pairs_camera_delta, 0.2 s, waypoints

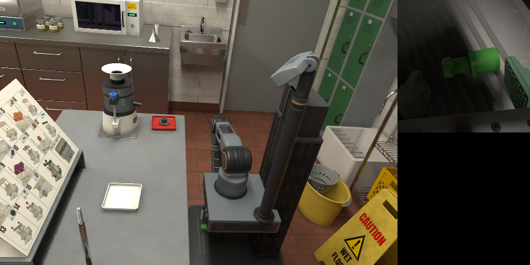R 70 471 1568, -19 96 -21, -96 -14 23, 94. Base. Camera 1555, 9 -84 -54

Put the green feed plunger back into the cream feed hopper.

position x=-12 y=+13 z=-3 rotation rx=-0.4 ry=-0.6 rz=-3.8 | base forward=+0 left=+0 turn_left=+0.0
